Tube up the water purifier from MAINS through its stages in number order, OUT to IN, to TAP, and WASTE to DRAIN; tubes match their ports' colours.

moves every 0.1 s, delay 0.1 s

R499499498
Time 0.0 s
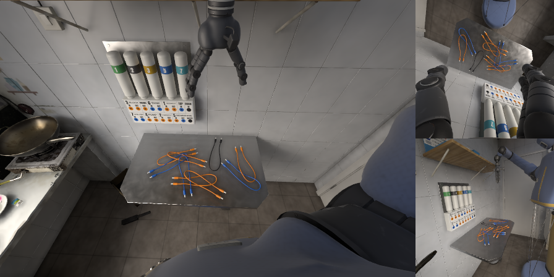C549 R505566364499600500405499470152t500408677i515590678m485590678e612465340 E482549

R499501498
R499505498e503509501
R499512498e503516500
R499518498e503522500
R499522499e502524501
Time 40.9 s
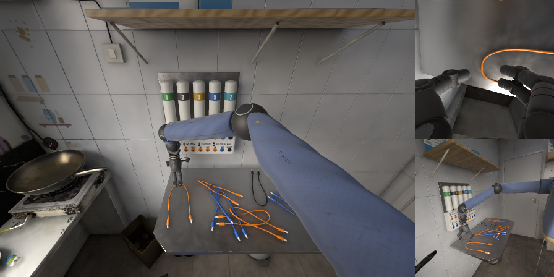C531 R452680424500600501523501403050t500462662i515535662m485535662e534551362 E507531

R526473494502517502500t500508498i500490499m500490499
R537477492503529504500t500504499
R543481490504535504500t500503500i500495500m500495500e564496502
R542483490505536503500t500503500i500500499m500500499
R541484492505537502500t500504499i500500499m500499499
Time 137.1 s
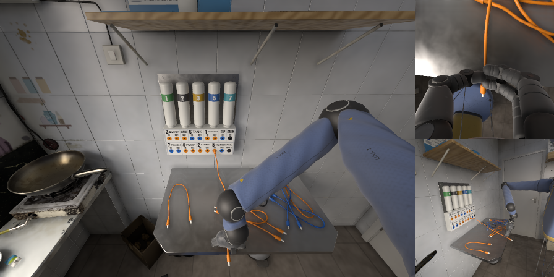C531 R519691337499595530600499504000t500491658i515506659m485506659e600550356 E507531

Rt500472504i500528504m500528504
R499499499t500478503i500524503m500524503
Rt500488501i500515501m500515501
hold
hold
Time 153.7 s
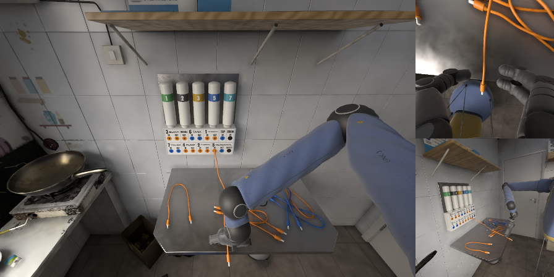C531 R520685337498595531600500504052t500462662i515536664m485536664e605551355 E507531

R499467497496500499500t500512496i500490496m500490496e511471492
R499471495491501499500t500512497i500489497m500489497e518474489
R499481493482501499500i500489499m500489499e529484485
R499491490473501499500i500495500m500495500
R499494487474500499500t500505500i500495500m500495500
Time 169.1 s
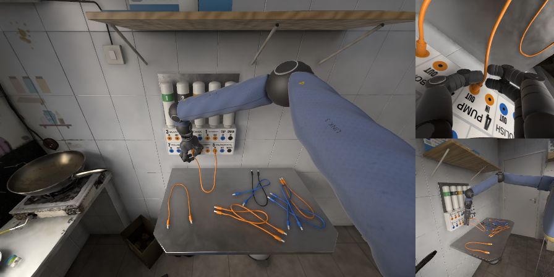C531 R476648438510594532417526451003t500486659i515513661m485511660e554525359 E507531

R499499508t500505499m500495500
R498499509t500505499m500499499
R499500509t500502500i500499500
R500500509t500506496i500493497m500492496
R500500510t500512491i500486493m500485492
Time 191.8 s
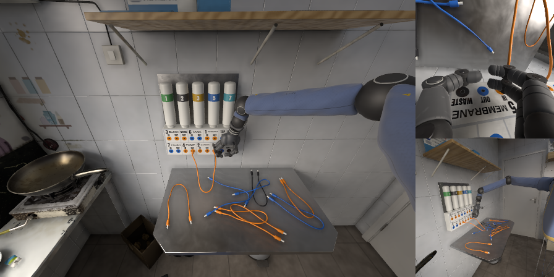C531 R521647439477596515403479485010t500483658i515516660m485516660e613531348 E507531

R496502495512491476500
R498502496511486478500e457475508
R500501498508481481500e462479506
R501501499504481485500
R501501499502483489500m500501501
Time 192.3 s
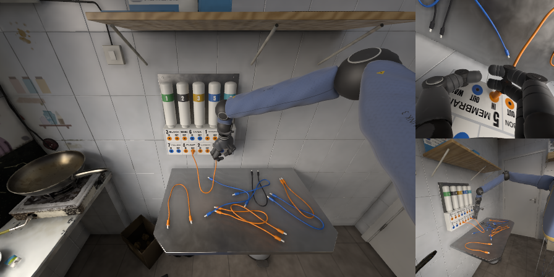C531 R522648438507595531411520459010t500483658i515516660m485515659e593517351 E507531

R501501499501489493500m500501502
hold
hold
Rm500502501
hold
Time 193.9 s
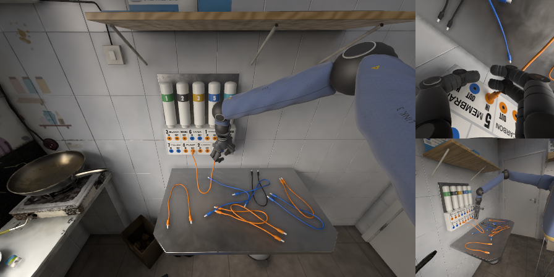C531 R522648438509594533417525451019t500478658i515520660m485520659e591515351 E507531

hold
R499493494m500504502
R499481485m500503502
R499472470
R499469455m500498500e515475485
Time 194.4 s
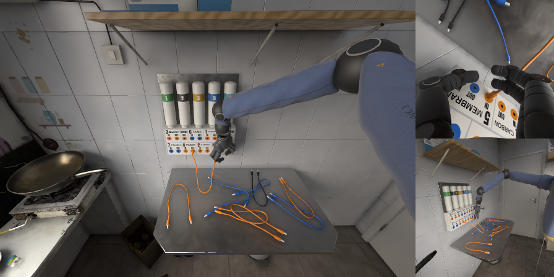C531 R522645434509594533417525451022t500478658i515521660m485525661e592512349 E507531

R499475445498494499500m500496499e519476483
R498484440496483498500m500496499e523480482
R498494440494474496500e524486484
R498500441493468495500e521489486
R497505442492465494500e517491488
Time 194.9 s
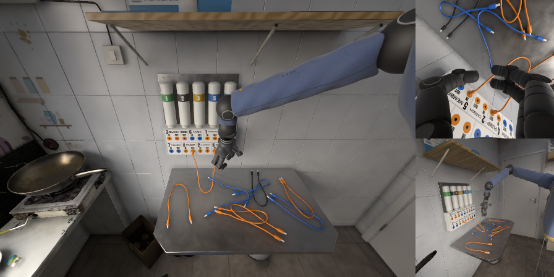C531 R521634404504595531435526429021t500478658i515521660m485521660e605498339 E507531

R496508442493465494500e513494490
R496514444494464493500e507498495
R497524448495463492500e501504502
R497536459496465492500e495515511
R497549471497467493500e490526518
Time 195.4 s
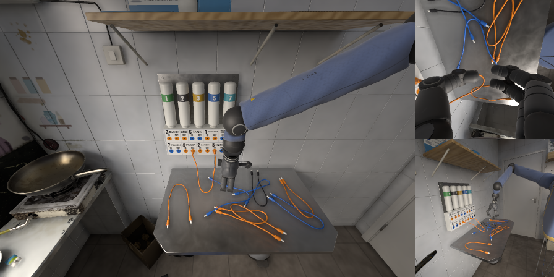C531 R520641378500597523489523403021t500478658i515521660m485521660e607496337 E507531

R498554489498475494500
R498551509499488497500
R498540520
R499527522e509540512
R499513516501500501500e514533506
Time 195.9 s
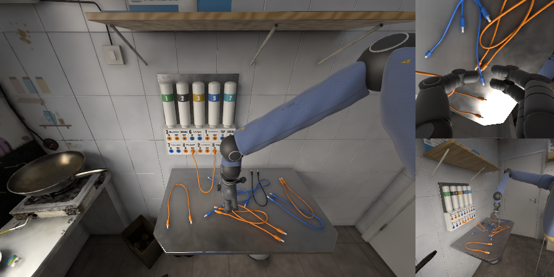C531 R520667375500598520526519405020t500478658i515521660m485521660e602512347 E507531

R500505507e510518502
R499499501501500500500e502507501
Re502502500
hold
R499501501500507500500
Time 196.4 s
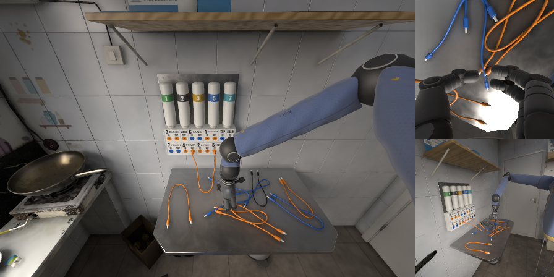C531 R520671380500598521526520406020t500478658i515521660m485521660e605520349 E507531

R500507504499519500500
R500510505498530500500
R499508505498535500500
R499506504498538501500e489515508
R500505503498539501500e491515507
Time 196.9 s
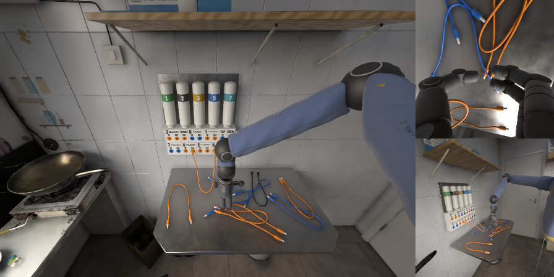C531 R520675382506598517489517402020t500478658i515521660m485521660e601526352 E507531

R500505503498538501500e495517506
R500506504499538501500e499519505
R500506504499539502500e501521504
R500506503499538502500e504521503
R500505504500538502500e506520502
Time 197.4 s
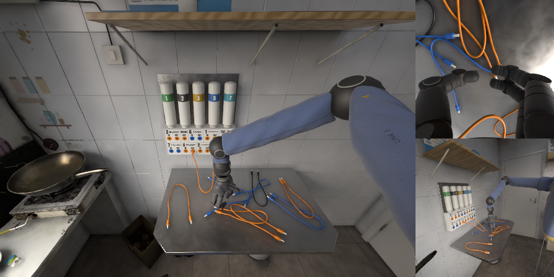C531 R521679383512599506426513434020t500478658i515521660m485521660e599534354 E507531

R500506503500538503500e510520500
R500506503500538503500
R500506503500538503500
R501505503501538502500
R500506503501538502500e514519497
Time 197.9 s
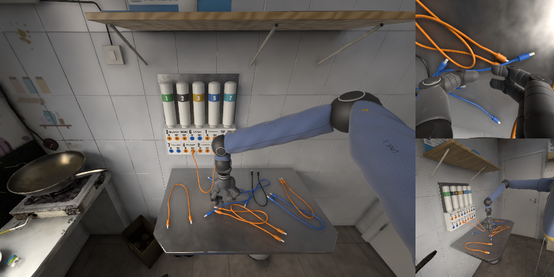C531 R521682385508600498400508498020t500478658i515521660m485521660e604545354 E507531

R500506503502538502500
R500506502502538502500
R500506502502538502500
R500506502502538502500e514520495
R501507503503538501500e511517497
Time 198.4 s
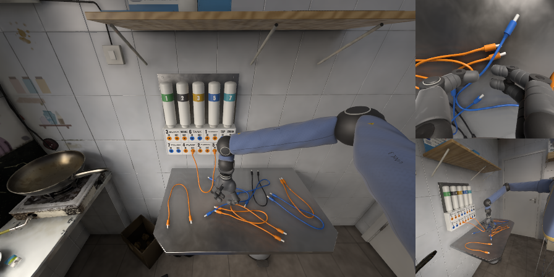C531 R522686387503600497423504564020t500478658i515521660m485521660e611555352 E507531

R500509503503538501500e509518496
R500513503503529501500
R500521502501515500500
R499520501
R499516500
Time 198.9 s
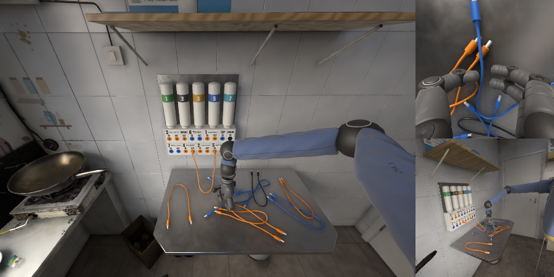C531 R522694389500600500469500595020t500478658i515521660m485521660e614565351 E507531

R499508500
R499503499t500500501
hold
hold
hold
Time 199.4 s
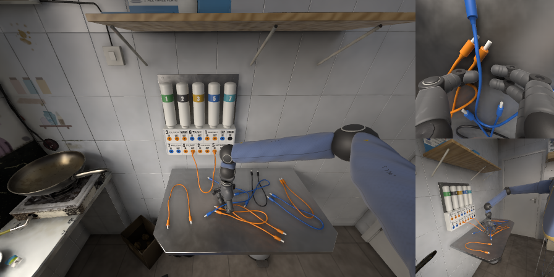C531 R522698390500600499469501595020t500478658i515521660m485521660e613568352 E507531

R499501499m500499500
R499500499t500504501i500496500m500496500
Rm500495500
R499500499t500499500i500495500m500495500
Rt500498500i500495500m500495500
Ri500495500m500495500
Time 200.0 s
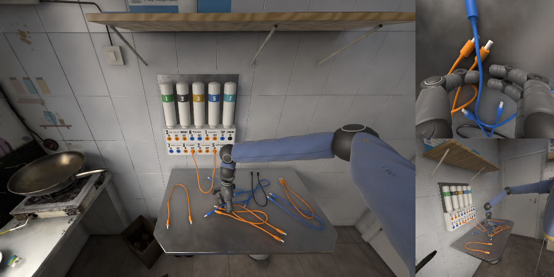C531 R522698389500600499469501595014t500480658i515517660m485516660e613568352 E507531

Ri500495500m500495500
Ri500495500m500495500
Ri500495500m500495500
Ri500495500m500495500
Ri500495500m500495500
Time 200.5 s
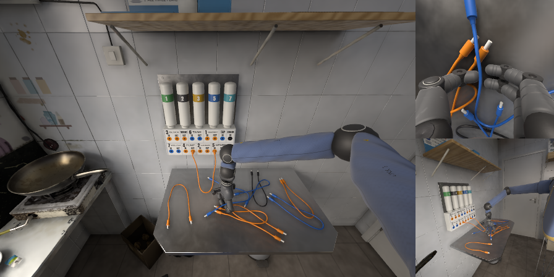C531 R522698389500600500469501595008t500479658i515510660m485509660e613568351 E507531

Ri500495500m500495500
Rt500503501i500499500m500499500
R499499498t500505500i500499499m500499499
R499494498t500506499i500499499m500498499
R499487498t500505499i500498499
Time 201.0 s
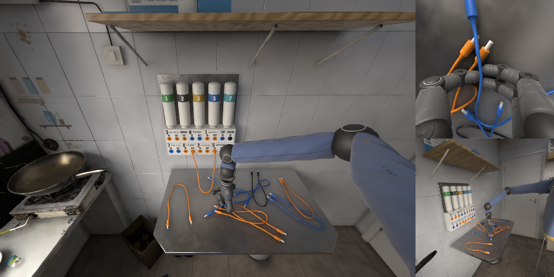C531 R522698389500600500469501595000t500482658i515505659m485504660e613568351 E507531

R500478494
R501471488m500497499
R502474474t500503499i500497499
R502482461500500500500e515488493
R503491454e516494493
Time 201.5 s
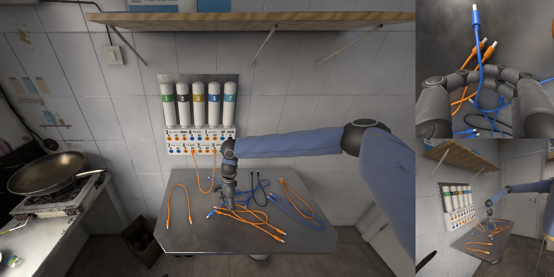C531 R523688384500600500469500595000t500484658i515505660m485504660e618563349 E507531

R503499455e514502493
R503513460e510512495
R502523468
R501527479
R500523489
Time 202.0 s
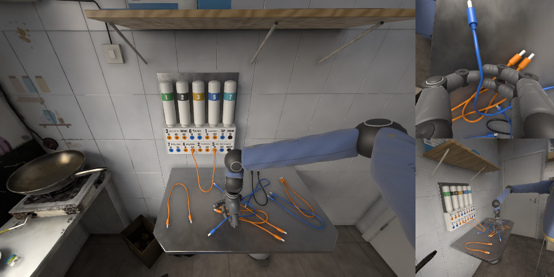C531 R525689363500600501469499595000t500484658i515504660m485504660e623563347 E507531

R500514495
R499504498
Rt500504499
hold
hold
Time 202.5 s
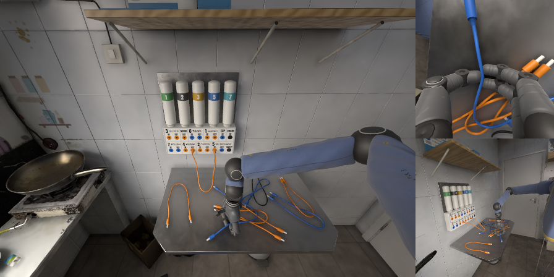C531 R525696360500600500469500595000t500484658i515504660m485504660e623568346 E507531

R500499499
R501499499
Rt500497500i500506501m500505501
Rt500486503i500521504m500521504
Rt500479503i500530503m500526503
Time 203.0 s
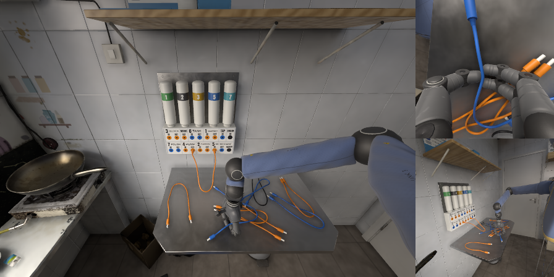C531 R526696360500600500469500595000t500484659i515505660m485505660e624568346 E507531

Rt500482503i500524502m500524502
Rt500488502i500519501m500521501
Rt500492501i500513500m500516500
Rt500494501i500509500m500512500
R499500499i500506501m500508500
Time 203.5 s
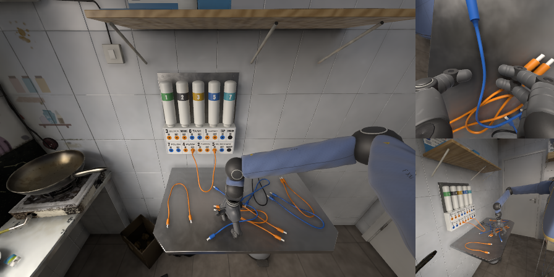C531 R526695360500600500469500595053t500462661i515538663m485537663e624568346 E507531

R499495499i500503501
R499488499i500501501m500501501
R499480499t500501500i500497500m500495500
R499474499t500503500i500495500m500493501
R499469500i500495500m500494500e505479498
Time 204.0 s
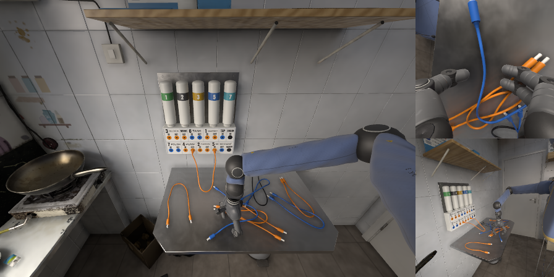C531 R525691359500600500469500595061t500459662i515542664m485543663e624565346 E507531

R499466499t500504498i500492497m500492497e501468499
R499464499500497500500t500512496i500486496m500487496e500465498
R499467499500491500500i500488497m500488497e500469497
R499476499500480499500i500493499m500490499e494462499
R498483498500470499500t500503500i500495500e491464500
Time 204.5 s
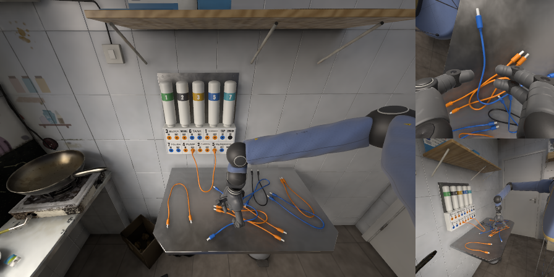C531 R525674360500600501463499593035t500470659i515527660m485528660e625550345 E507531

R495489496500464499500t500505500i500495500m500495500e490478501
R494492495500463499500t500503500i500500499m500500499e494489501
R493495494500463499500t500504499i500499499m500500499e494492502
R492496494501464499500t500499500m500500501e494493502
R492497494501464499500t500500499i500498500m500498500e494494502
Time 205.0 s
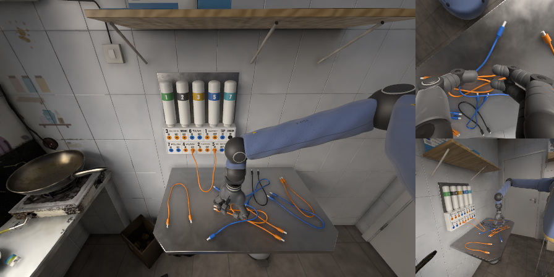C531 R523668358501600502415500553024t500476658i515523660m485522659e620537346 E507531

R492497494501463499500t500502500m500498500e496493501
R492497494501463500500t500502499m500499499e499498500
R492498493501463500500t500502500m500499500e503506500
R492498494501463500500i500499500m500499500
R492498494501464500500t500499501i500501501m500501501
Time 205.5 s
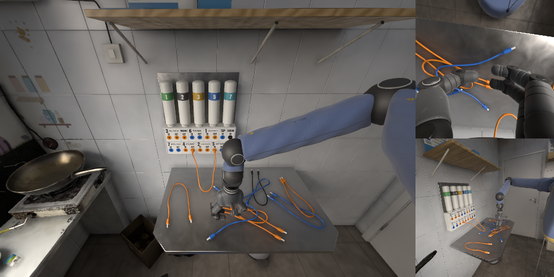C531 R520667355499600504401500487021t500477658i515521660m485520659e617534347 E507531

R491497494500463500500t500501500i500499500m500499500
R491497493500463500500m500501500e499495500
R492498494501463501500t500501500i500499500e499494499
R492499494501463501500
R492499494500463501500
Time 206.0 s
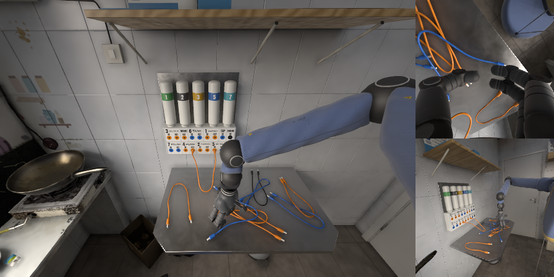C531 R515667352496600504432500427020t500478658i515521660m485521660e615533347 E507531

R492499494500463501500e501498499
R492499494501463501500m500499500e497498500
R492500494501464501500e498497500
R491499494500464501500e497497501
R491499494499463501500e494498502
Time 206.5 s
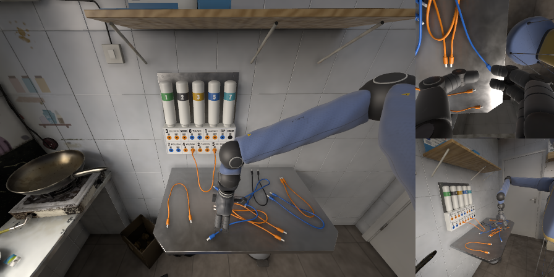C531 R511667350493600501493500400019t500478658i515520660m485521660e613530348 E507531

R490499493500464501500e491498503
R488500490500467501500e488497504
R483500487500479500500
R480500486500491500500
R486500490
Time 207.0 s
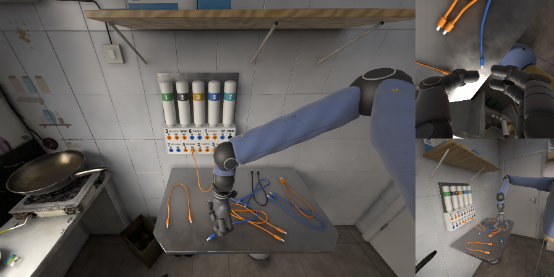C531 R505667345493600496550500413019t500478658i515520660m485520660e606528351 E507531

hold
hold
R500499499
R499501500
R503512504500499500500
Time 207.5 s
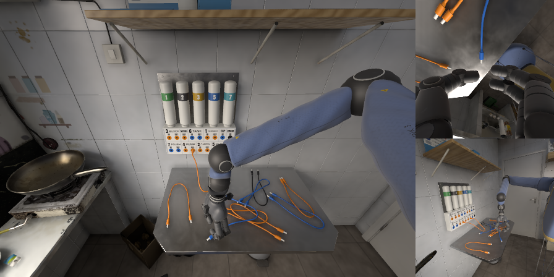C531 R502668343492600496551500414019t500478658i515520660m485520660e603529352 E507531

R507524508
R511532511500499500500
R512534513500499500500e509525501
R511535511500499500500e508524501
R508534509500499500500e505525502
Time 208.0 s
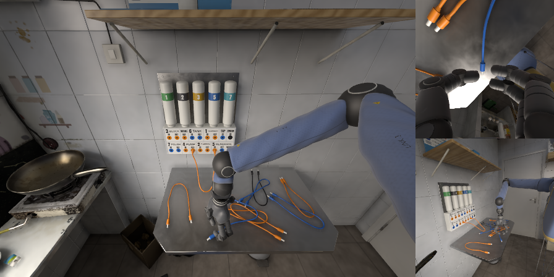C531 R507681347493600495553500415019t500478658i515520660m485520660e606539353 E507531

R504529505e504524502
R501523502e502519502
R500516500501500500500e501513501
R499510500
hold
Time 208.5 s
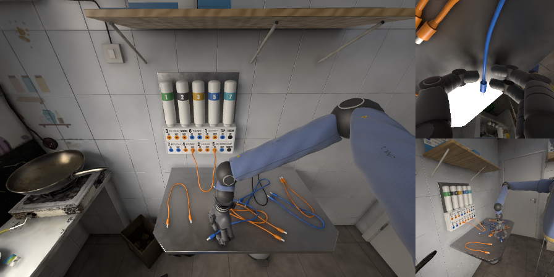C531 R510695350492600495554499416019t500478658i515520660m485520660e606548354 E507531

Ri500501502
R499502499
Rt500499501
R499501499i500502503
hold
R499500499t500503501i500498503m500496501
Rt500504501i500497502
Rt500505500i500496501m500495500
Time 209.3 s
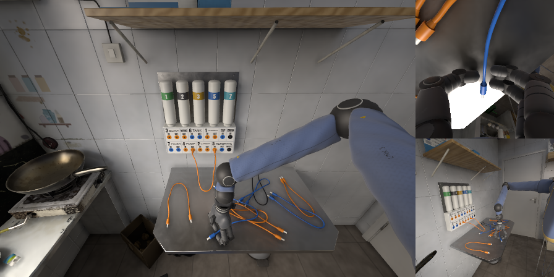C531 R510695351493600495554500416018t500479658i515519659m485519660e606549354 E507531

Rt500504500i500496501m500494500
Rt500503500i500496501m500494499
Rt500503500i500497501m500495499
Rt500503500i500497501m500495500
Rt500504500i500497501m500495500
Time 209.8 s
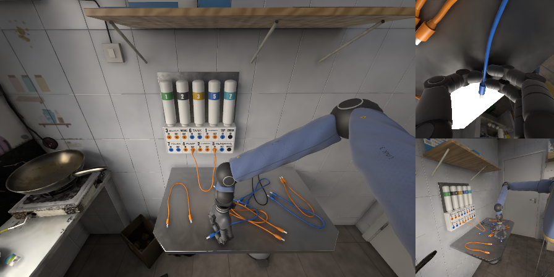C531 R510695351493600495554500416004t500485658i515513659m485511660e606549354 E507531

Rt500504500i500496501m500501500
Rt500499500i500496501
Ri500496501
Ri500495501
hold
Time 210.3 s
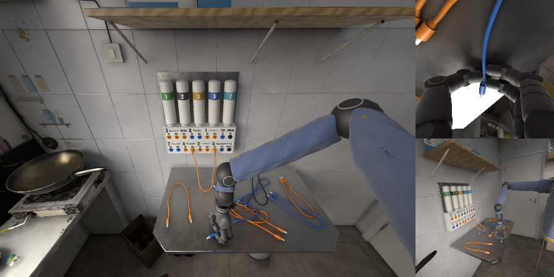C531 R510695351493600495554500416003t500485659i515510659m485512660e606549354 E507531

Rt500501500i500496501
Ri500495501
hold
Rt500502499i500499500m500499499
Rt500504498i500499499m500497499
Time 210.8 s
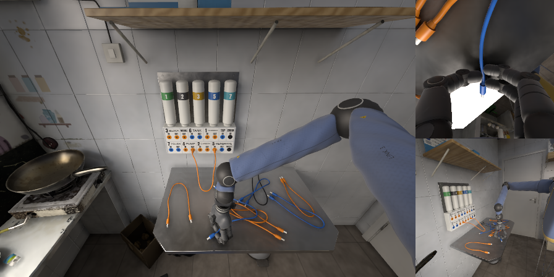C531 R510695351493600495554500416002t500484659i515506660m485512660e606548354 E507531

R498501499t500505497i500498498m500496498
R498496499t500505498
R499490499i500497499
R499483498m500498499
R499477498t500502499i500498500m500499500
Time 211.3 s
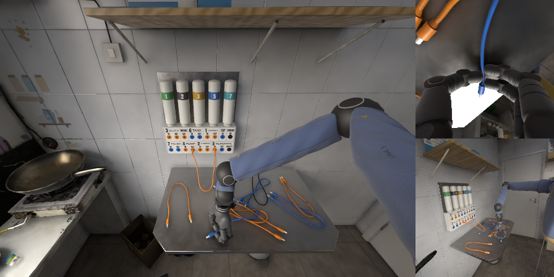C531 R510694350493600495554500416001t500485659i515507660m485510659e606547354 E507531

R499475500
R499477500
R499486499
hold
hold
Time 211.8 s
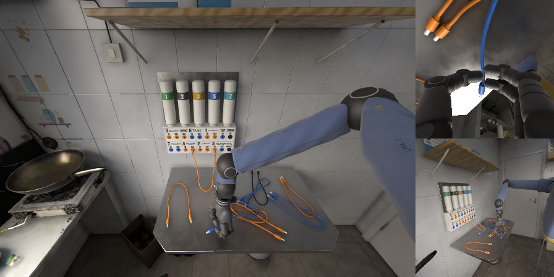C531 R510683350492600495554500416001t500485659i515508660m485510660e608540352 E507531

hold
hold
R499482499e502486497
R498464499e503472494
R497449498500501500500e505464490
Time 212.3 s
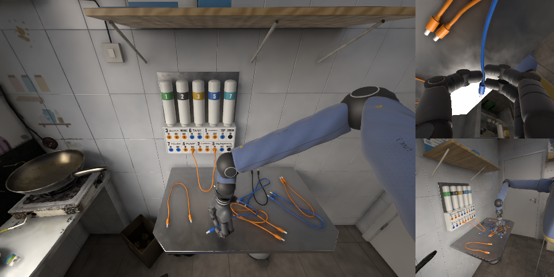C531 R510681350492600495554500416001t500485659i515508660m485510660e608538351 E507531

R495441497499504499500e507462488
R494436498499509499500e507458485
R494435497498513499500t500503498e507459483
R493435497497518499500t500504498i500497498m500498499e508462482
R492434497496522499500e508465482
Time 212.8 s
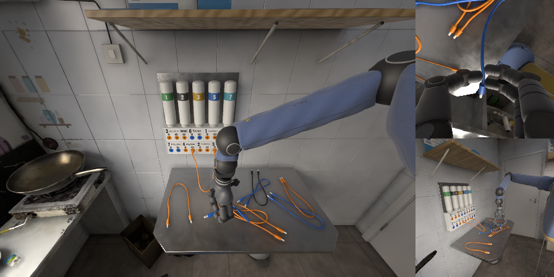C531 R508651350492600495543499410001t500485659i515508661m485510660e611517345 E507531

R492434497496524499500i500496498e509466481
R492434497496525500500t500504498m500497499e510468479
R492435497498525501500e511469477
R493435497501524501500e511469476
R493434496506524502500m500498499e512468472
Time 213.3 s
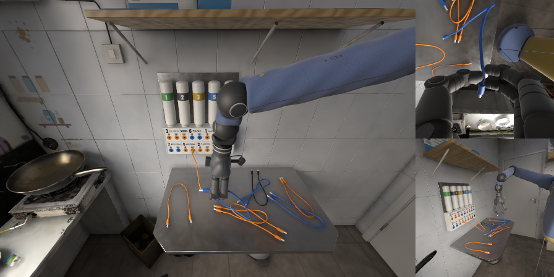C531 R504616348489599494502494400000t500486659i515508661m485510660e616498334 E507531

R492437497510524503500e512468471
R495442505510524505500e514473471
R500453517508523506500
R507485533501523506500
R512517547493523507500
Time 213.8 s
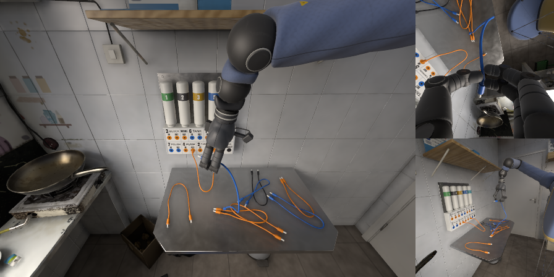C531 R503585352484598514458506409000t500486659i515508661m485509660e622482320 E507531

R515536553489523507500e518543519
R516538551489523506500e515541517
R516538548489524506500e512540516
R515538546491524505500
R515538546493524504500
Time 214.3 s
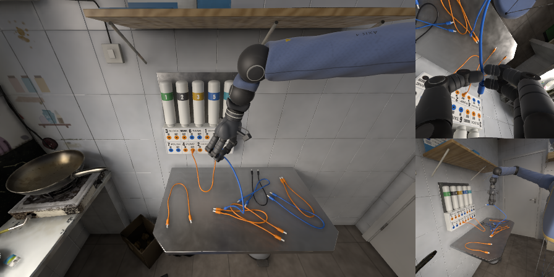C531 R511600377477597505424485436000t500486659i515508661m485509660e629501327 E507531

R515539548494524504500
R515538548497523504500e506534511
R515539547500522503500
R513538547501519502500
R510539548501515502500
